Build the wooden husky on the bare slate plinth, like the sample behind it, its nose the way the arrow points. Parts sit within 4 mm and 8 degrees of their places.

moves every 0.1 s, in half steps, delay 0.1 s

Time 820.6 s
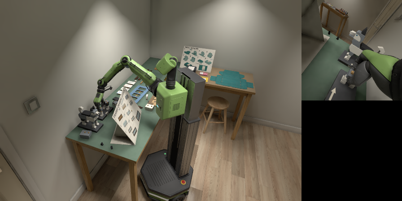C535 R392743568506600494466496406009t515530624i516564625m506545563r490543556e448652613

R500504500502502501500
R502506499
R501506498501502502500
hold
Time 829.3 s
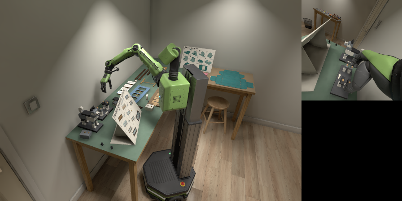C535 R402713600507599489455493411064t515508624i524586626m506586625r490541566e470633629

R450500566514508520500
R449498574517508521500
R453498574517508521500
R463496558514506515500
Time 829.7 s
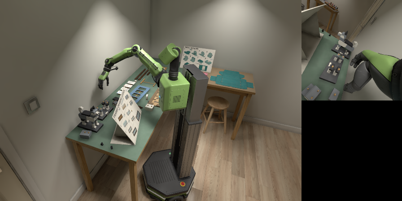C535 R393712613494600499451496413064t515508624i524586626m506586625r490541566e469635630

R477496540510504511500
R489498519505502506500
hold
hold
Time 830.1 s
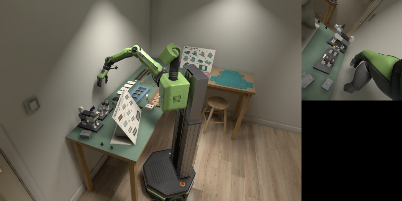C535 R388712621487599504449497414064t515508624i524586626m506586625r490541566e469636630

R499500498
hold
R500506500e499506498
R500518500e500518500
R500530500e500532500
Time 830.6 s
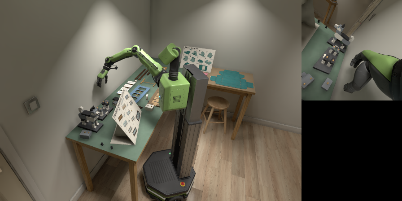C535 R388712621487599505449497414064t515508624i524586626m506586625r490541566e469637630

R500542500e500540500
R499552498e500546500
R499554498e498546501
R498550501e500546500
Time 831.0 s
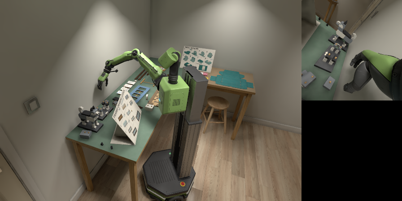C535 R388723621487599505449497414064t515508624i524586626m506586625r490541566e469647630

R498548501e500546500
R500546500e500546500
R499546498e500546500
R497544499e500544500
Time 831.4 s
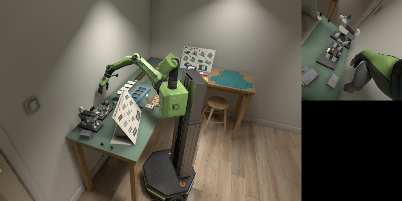C535 R388732621487599505449498414064t515508624i524586626m506586625r490541566e469655630

R498544501e499544498
R498546501e500546500
R500548500e500546500
R499546498e500546500
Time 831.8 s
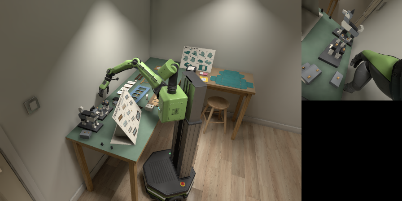C535 R388742621486599505449498414064t515508624i524586626m506586625r490541566e469665630

R499542498e499544498
R497534499e499542498
R498522501e499530498
R500510500
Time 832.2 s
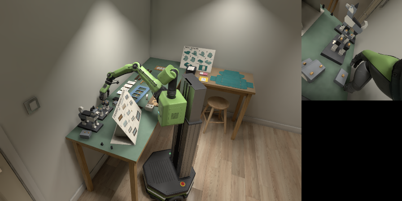C535 R388751621487599505449497414064t515508624i524586626m506586625r490541566e469676630

hold
hold
hold
hold
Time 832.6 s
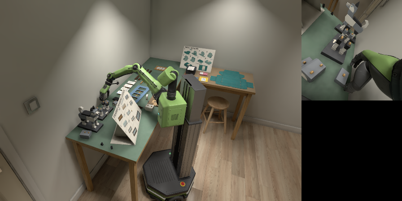C535 R388752621487599505449497414064t515508624i524586626m506586625r490541566e469676630

R504512498500502496500
R507522497501504493500
R505526497
R504526498503502501500
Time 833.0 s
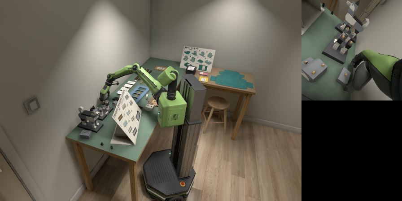C535 R389755620490599505447499415064t515508624i524586626m506586625r490541566e468677629

R502528499504500505500
R502530499505500506500
R502522499
R502514499502500504500
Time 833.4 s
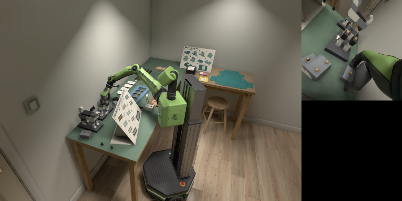C535 R389760620487599508447500415064t515508624i524586626m506586625r490541566e468678630

hold
hold
hold
Rt500504500i500497500m500496500
Rt500512500i500489500m500488500
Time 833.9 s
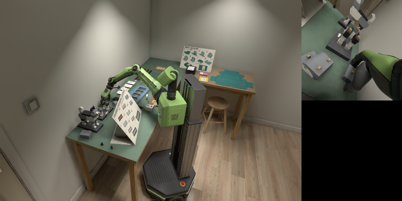C535 R389762620486599509447500415063t515508624i524586626m506586625r490541566e469679631

Rt500512500i500489500m500488500
R499500498t500511500i500488500m500488500
Rt500498500i500498500m499500500
Rt500504499i500498499m500499499
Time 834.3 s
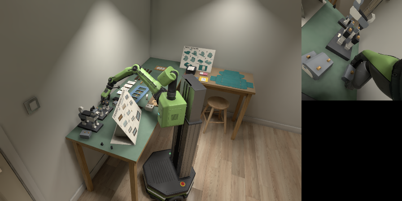C535 R389762620486599509447500415045t515516625i524576626m506576626r490541566e469679631

Rt501511498i499497499m500497499r500500497
Rt501516498i499495499m500494499
Rt501514498i499494499m500494499r500500497
R500498500t501515498i500491499m500492498r500500497
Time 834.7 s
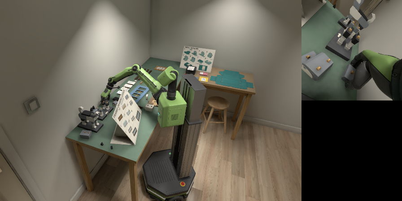C535 R389762620486599509447500415043t515518624i523576625m506576625r490541563e469679631

R500494500t501514498
R500486500498498501500r500500497
R500476500497494499500i499492499r500501497
R501458502496492497500
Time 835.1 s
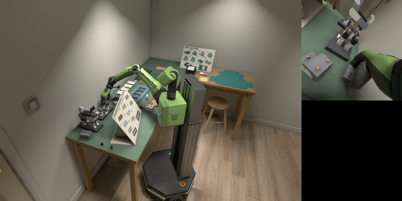C535 R389760620485599507448499414043t515517624i524575625m507575625r490541560e469679631

R498448501495492498500r500501497
R500462500496494497500
hold
Rr500501499
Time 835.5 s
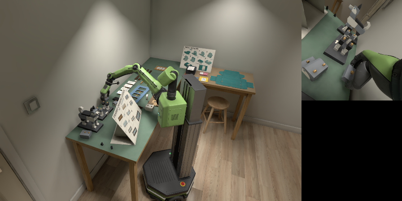C535 R389752620487599504453498412043t515517624i524575626m507575625r490542557e469676630

R500500500
hold
R502496499
R500490500e501490502
R500482500e501480502
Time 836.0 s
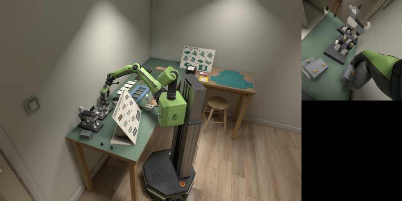C535 R389751620487599504453497412043t515517624i524575626m507575625r490543556e469676630

R502474499e501472502
R501468497e501468502
R499460498e501462502
R500454500e500458500
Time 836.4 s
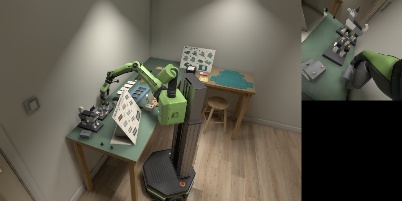C535 R389746620487599504453498412043t515517624i524575626m507575625r490543556e469671630

R500448500e503454501
R502446499e502452499
R502448499e500454500
R502452499e501454502
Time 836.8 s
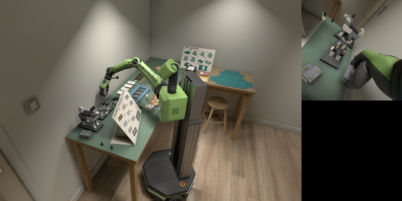C535 R389736620487599504453497412043t515517624i524575626m507575625r490543556e469661630

R500452500e501454502
R502454499e501456502
R502452499e500454500
R502452499e501454502
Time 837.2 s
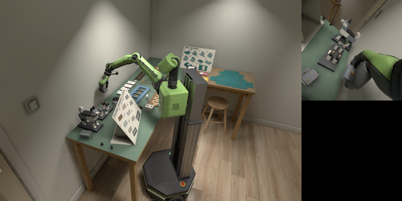C535 R389726620487599504453497412043t515517624i524575626m507575625r490543556e469651630

R500452500e500454500
R502452499e501454502
R502452499e501454502
R502454499e501456502
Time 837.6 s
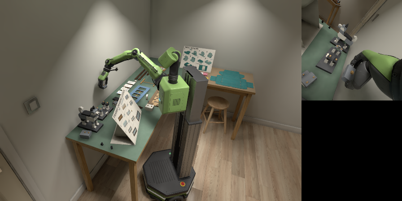C535 R389716620487599504453497412043t515517624i524575626m507575625r490543556e469641630

R502456499e501456502
R502454499e501456502
R502452499e500454500
R500450500e500454500
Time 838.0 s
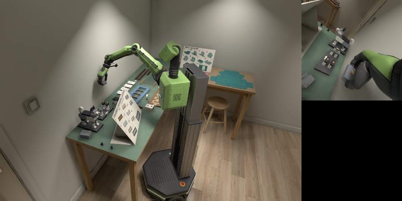C535 R389706620487599504453497412043t515517624i524575626m507575625r490543556e469631630

R500452500e500454500
R502452499e501454502
R502454499e501454502
R502454499e501454502
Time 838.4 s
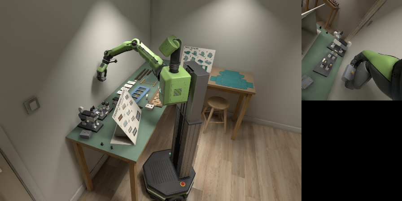C535 R389696621487599504453497412043t515517624i524575626m507575625r490543556e469621630

R502452499e500454500
R502450499e500454500
R502450499e500454500
R502452499e500454500
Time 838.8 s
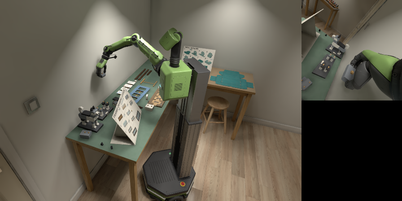C535 R389684621487599504453497412043t515517624i524575626m507575625r490543556e469608630

R502452499e500454500
R502454499e500454500
R502454499e501454502
R502454499e501454502
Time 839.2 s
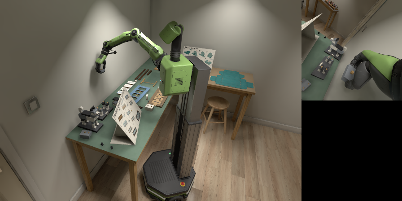C535 R389674621487599504453497412043t515517624i524575626m507575625r490543556e469599630

R502456499e501456502
R502462499e501458502
R502470499e501464502
R499478498e500476500
